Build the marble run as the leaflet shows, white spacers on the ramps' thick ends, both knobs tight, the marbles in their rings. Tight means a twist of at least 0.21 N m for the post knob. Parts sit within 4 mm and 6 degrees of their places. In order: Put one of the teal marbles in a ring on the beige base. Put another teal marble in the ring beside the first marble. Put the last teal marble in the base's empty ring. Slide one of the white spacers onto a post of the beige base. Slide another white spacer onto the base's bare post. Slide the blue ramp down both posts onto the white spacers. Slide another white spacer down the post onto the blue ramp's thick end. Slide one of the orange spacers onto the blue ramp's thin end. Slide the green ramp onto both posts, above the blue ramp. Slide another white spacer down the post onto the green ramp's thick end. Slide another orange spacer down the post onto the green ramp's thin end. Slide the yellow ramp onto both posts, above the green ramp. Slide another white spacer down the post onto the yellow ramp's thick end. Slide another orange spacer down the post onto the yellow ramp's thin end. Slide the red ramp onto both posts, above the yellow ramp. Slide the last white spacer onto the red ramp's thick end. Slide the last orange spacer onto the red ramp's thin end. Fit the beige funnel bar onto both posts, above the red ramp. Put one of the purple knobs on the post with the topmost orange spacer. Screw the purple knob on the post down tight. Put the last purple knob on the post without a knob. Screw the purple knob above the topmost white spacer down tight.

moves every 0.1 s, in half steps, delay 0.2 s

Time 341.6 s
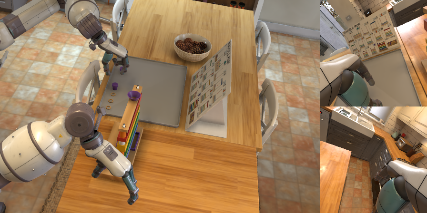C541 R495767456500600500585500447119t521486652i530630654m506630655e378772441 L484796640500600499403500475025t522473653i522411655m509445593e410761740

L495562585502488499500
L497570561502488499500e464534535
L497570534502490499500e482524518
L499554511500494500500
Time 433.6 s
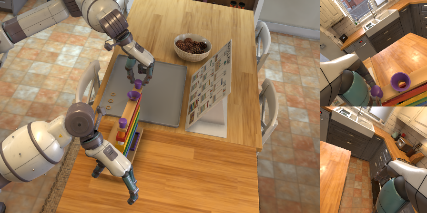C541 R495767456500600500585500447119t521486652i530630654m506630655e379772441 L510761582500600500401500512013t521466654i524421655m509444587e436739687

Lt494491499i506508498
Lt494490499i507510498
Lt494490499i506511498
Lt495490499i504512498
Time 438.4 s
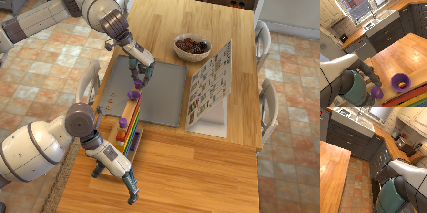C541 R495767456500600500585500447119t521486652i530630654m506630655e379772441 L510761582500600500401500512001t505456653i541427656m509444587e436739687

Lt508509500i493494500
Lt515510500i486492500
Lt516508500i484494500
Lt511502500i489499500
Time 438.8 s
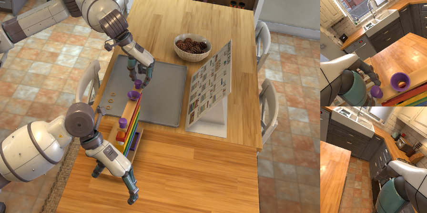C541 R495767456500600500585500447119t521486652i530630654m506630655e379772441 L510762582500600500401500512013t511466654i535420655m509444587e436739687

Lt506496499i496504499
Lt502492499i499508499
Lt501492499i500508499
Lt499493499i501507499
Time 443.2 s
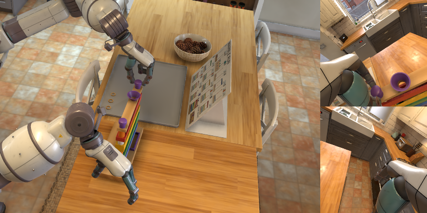C541 R495767456500600500585500447119t521486652i530630654m506630655e379772441 L510762582500600500401500512013t522466654i524421655m509444587e436739687

L500502500t495492499i504508498
Lt494491499i506509498
Lt494490499i507510498
Lt494490499i506511498
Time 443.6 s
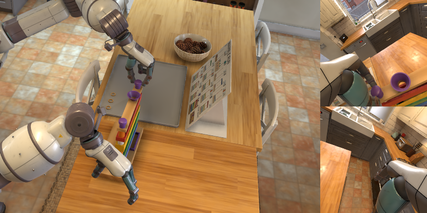C541 R495767456500600500585500447119t521486652i530630654m506630655e379772441 L510762582500600500401500512011t516464654i529422656m509444587e436739687

Lt496490499i505512498
Lt497491499i502512498
Lt496498500i502506499
Lt496501500i503503499
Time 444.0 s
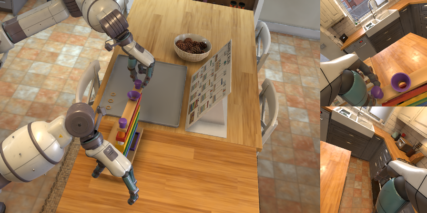C541 R495767456500600500585500447119t521486652i530630654m506630655e379772441 L510762582500600500401500512002t507457653i539426656m509444587e436739687

Lt495503500i503501499
Lt498505500i500499499
Lt505508500i494494499
Lt514510500i487492500
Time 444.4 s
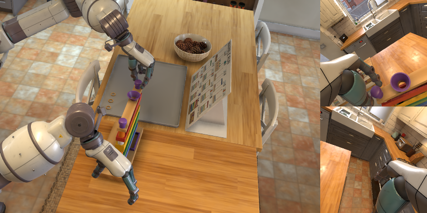C541 R495767456500600500585500447119t521486652i530630654m506630655e379772441 L510762582500600500401500512005t503460653i542425655m509444587e436740687

Lt517509500i484493500
L500500500t513504500i488498500
Lt506498499i494503499
Lt502492499i498508499
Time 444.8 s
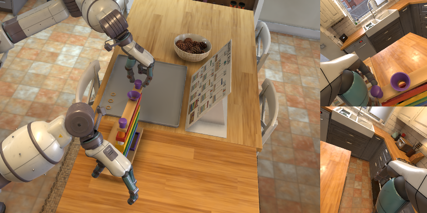C541 R495767456500600500585500447119t521486652i530630654m506630655e379772441 L510762582500600500401500512018t521469654i525418655m509444587e436740687

Lt501491499i500509499
Lt499493499i501508499
Lt498493499i503507499
Lt496493499i504507498
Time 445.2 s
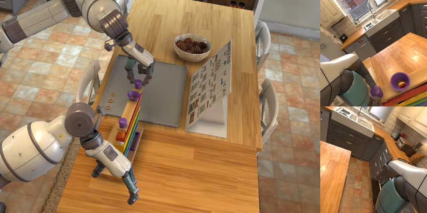C541 R495767456500600500585500447119t521486652i530630654m506630655e379772441 L510762582500600500401500512013t521466653i523421655m509444587e436740687

Lt495492499i506508498
Lt494491499i507509498
Lt494490499i507511498
Lt495490499i505512498
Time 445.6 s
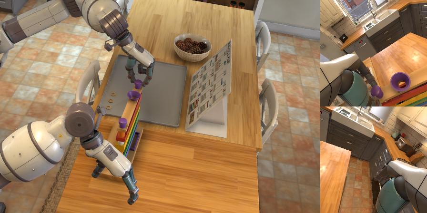C541 R495767456500600500585500447119t521486652i530630654m506630655e379772441 L510762582500600500401500512010t515463653i531422655m509444587e436740687

Lt496490499i502512498
Lt498491500i500511498
Lt496499500i502504499
Lt495503500i504501499
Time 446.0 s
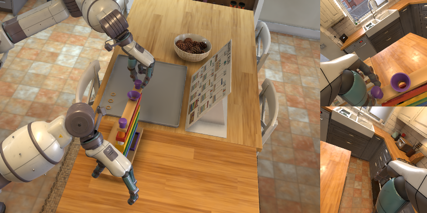C541 R495767456500600500585500447119t521486652i530630654m506630655e379772441 L510762582500600500401500512001t506456653i539426656m509444587e436739687

Lt496505500i502500499
Lt502508500i497496499
Lt510510500i489493500
Lt516509500i484492500
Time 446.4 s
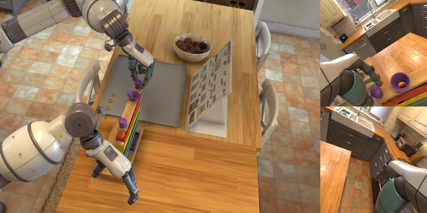C541 R495767456500600500585500447119t521486652i530630654m506630655e379772441 L510762582500600500401500512006t503460653i542425655m509444587e436740687

Lt515506500i486496500
Lt509500500i492501500
Lt504495499i497506499
Lt502491499i500509499
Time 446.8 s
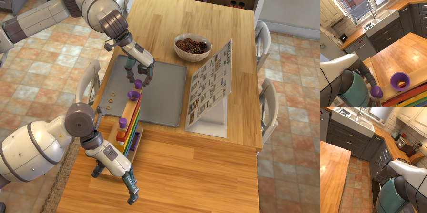C541 R495767456500600500585500447119t521486652i530630654m506630655e379772441 L510762582500600500401500512017t521469654i524418655m509444587e436740687

Lt500492499i501508499
Lt499493499i502507499
Lt497493499i503507498
Lt495492499i505508498
Lt494491499i506509498
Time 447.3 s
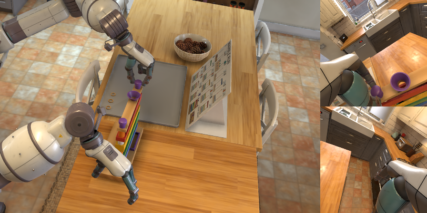C541 R495767456500600500585500447119t521486652i530630654m506630655e379772441 L510762582500600500401500512012t521465654i525421656m509444587e436740687

Lt494490499i507510498
Lt495490499i506511498
Lt496490499i504512498
Lt498491499i502512498
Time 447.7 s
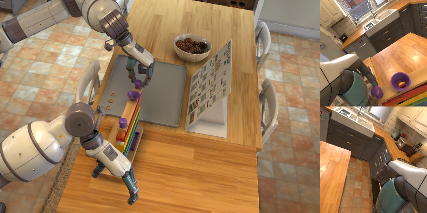C541 R495767456500600500585500447119t521486652i530630654m506630655e379772441 L510762582500600500401500512008t512461654i534423656m509444587e436740687

Lt496498500i502505499
Lt495502500i503502499
Lt495503500i503500499
Lt499505500i499498499
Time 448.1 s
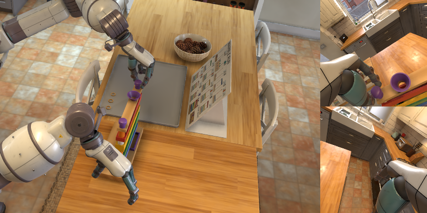C541 R495767456500600500585500447119t521486652i530630654m506630655e379772441 L510762582500600500401500512001t504457653i541427656m509444587e436740687

Lt507508500i492494500
Lt515510500i486492500
Lt517508500i484494500
Lt511503500i489499500
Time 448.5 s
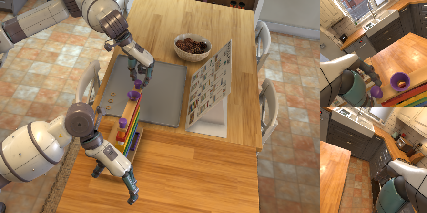C541 R495767456500600500585500447119t521486652i530630654m506630655e379772441 L509762582500600500401500512010t507463653i537422655m509444587e436740687

Lt505497499i495504499
Lt502492499i499508499
Lt501491499i500508499
Lt499493499i501508499
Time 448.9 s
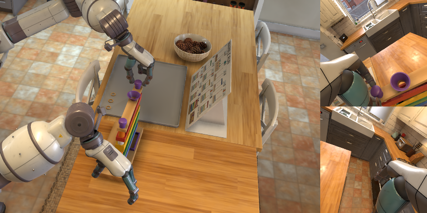C541 R495767456500600500585500447119t521486652i530630654m506630655e379772441 L510762582500600500401500512015t521467653i524420655m509444587e436740687

Lt498493499i503507498
Lt496493499i505508498
Lt494492499i506508498
Lt494491499i507509498
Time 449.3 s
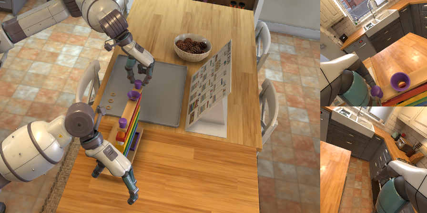C541 R495767456500600500585500447119t521486652i530630654m506630655e379772441 L510762582500600500401500512012t520465653i525421655m509444587e436740687

Lt494490499i506511498
Lt496490499i505512498
Lt497491500i502512498
Lt499492500i500511498
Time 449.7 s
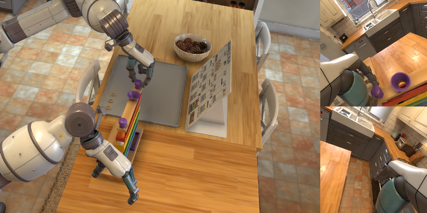C541 R495767456500600500585500447119t521486652i530630654m506630655e379772441 L510762582500600500401500512006t510460653i535423656m509444587e436740687

Lt496500500i503503499
Lt495504500i504501499
Lt497506500i502499499
Lt503509500i495495500
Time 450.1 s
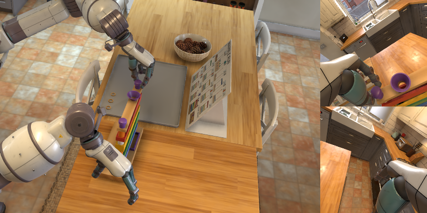C541 R495767456500600500585500447119t521486652i530630654m506630655e379772441 L510762582500600500401500512000t505456653i541427656m509444587e436740687

Lt512510500i488492500
Lt517509500i484493500
Lt514505500i487497500
Lt508499499i493502499
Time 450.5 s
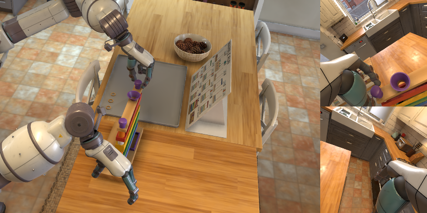C541 R495767456500600500585500447119t521486652i530630654m506630655e379772441 L509762582500600500401500512014t511466654i534420655m509444587e436740687

Lt503493499i498507499
Lt501491499i500509499
Lt499493499i501508499
Lt498493499i502507498
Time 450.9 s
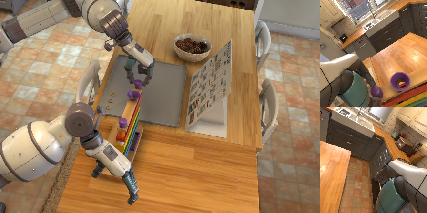C541 R495767456500600500585500447119t521486652i530630654m506630655e379772441 L510762582500600500401500512013t522466653i524421655m509444587e436740687

L500502500t497493499i504507498
Lt495492499i505508498
Lt494491499i506509498
Lt493490499i506510498
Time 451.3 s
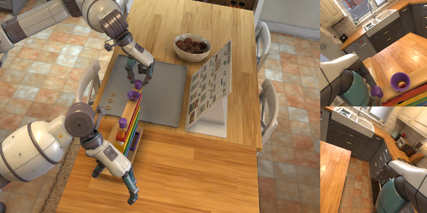C541 R495767456500600500585500447119t521486652i530630654m506630655e379772441 L510762582500600500401500512012t519465653i527421655m509444587e436740687

Lt494490499i505512498
Lt496490499i504512498
Li502512498
Lt497499500i503505499
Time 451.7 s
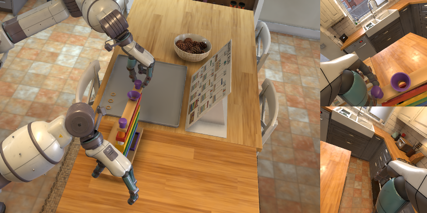C541 R495767456500600500585500447119t521486652i530630654m506630655e379772441 L510762582500600500401500512004t509459653i536424656m509444587e436740687

Lt495503500i503501499
Li502500499
Lt501507501i498497500
Lt509509501i491493500
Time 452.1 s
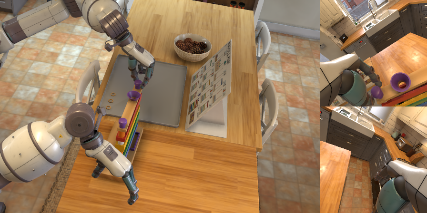C541 R495767456500600500585500447119t521486652i530630654m506630655e379772441 L510762582500600500401500512002t503458653i542426655m509444587e436740687

Lt515510500i485492500
Lt516507500i485495500
Lt510502499i490500499
Lt505495499i496505499
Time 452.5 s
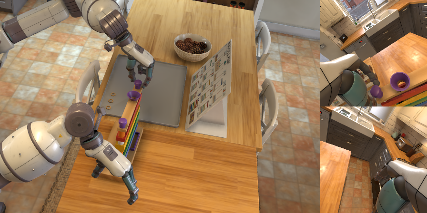C541 R495767456500600500585500447119t521486652i530630654m506630655e379772441 L509762582500600500401500512016t515467654i530418655m509444587e436740687

Lt502491499i500509499
Lt500492499i501508499
Lt498493499
Lt497493499i503507498
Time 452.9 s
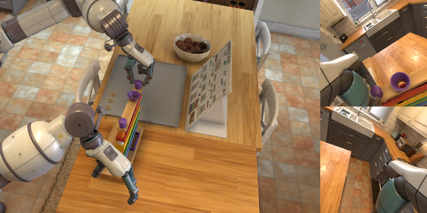C541 R495767456500600500585500447119t521486652i530630654m506630655e379772441 L510762582500600500401500512013t522466653i524421655m509444587e436740687

Lt495493499i505508498
Lt494492499i506509498
Lt494491499i506510498
Lt495490499i506511498
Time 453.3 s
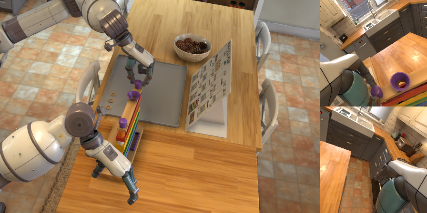C541 R495767456500600500585500447119t521486652i530630654m506630655e379772441 L510762582500600500401500512011t517464653i528421655m509444587e436740687

Lt496490499i505512498
Lt497490499i502512498
Lt496498500i502506499
Lt496501500i503503499
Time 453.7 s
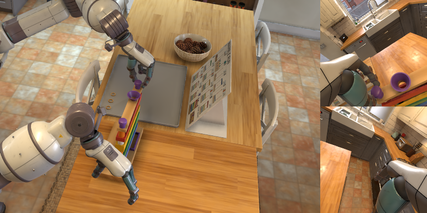C541 R495767456500600500585500447119t521486652i530630654m506630655e379772441 L510762582500600500401500512003t508458653i538425656m509444587e436740687

Lt495503500i503501499
Lt498505500i500498499
Lt505508501i494494500
Lt513510500i487492500
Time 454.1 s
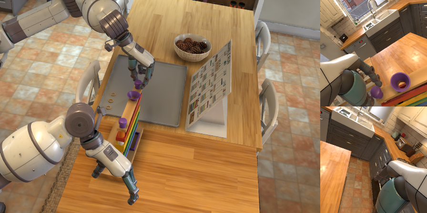C541 R495767456500600500585500447119t521486652i530630654m506630655e379772441 L510762582500600500401500512003t503459653i543426655m509444587e436740687

Lt517508500i484494500
Lt513504500i488498500
Lt507498499i494503499
Lt503493499i499508499
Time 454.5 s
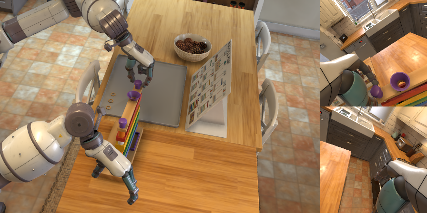C541 R495767456500600500585500447119t521486652i530630654m506630655e379772441 L509762582500600500401500512017t518468654i527418655m509444587e436740687

Lt501491499i500509499
Lt499493499i501508499
Lt497493499i502507498
Lt496493499i504507498
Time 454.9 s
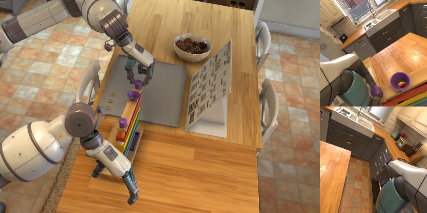C541 R495767456500600500585500447119t521486652i530630654m506630655e379772441 L510762582500600500401500512013t522466653i524421655m509444587e436740687

Lt495492499i506508498
Lt494491499i507509498
Lt494490499i506511498
Lt495490499i505512498
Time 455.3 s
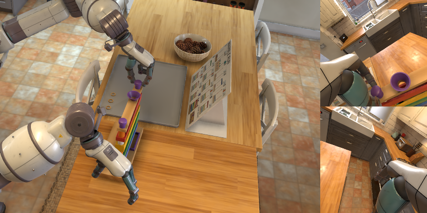C541 R495767456500600500585500447119t521486652i530630654m506630655e379772441 L510762582500600500401500512011t516464653i529421655m509444587e436740687

Lt497490499i503512498
Lt499491500i501511498
Lt496499500i502504499
L498502501t494503500i503501499
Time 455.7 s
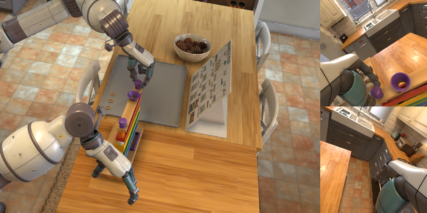C541 R495767456500600500585500447119t521486652i530630654m506630655e379772441 L510762582500600500401500512001t507456653i540426656m509444587e436740687

Lt496505500i502500499
Lt502508500i497496499
Lt511510500i490493500
Lt516510500i484492500
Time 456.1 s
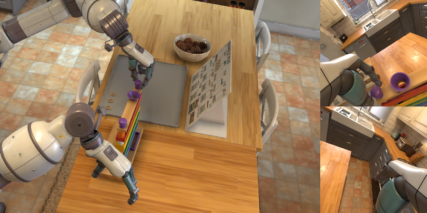C541 R495767456500600500585500447119t521486652i530630654m506630655e379772441 L510762582500600500401500512004t502459653i543426655m509444587e436740687

Lt515506500i486496500
Lt509500500i492501500
Lt504494499i497506499
Lt501491499i499509499
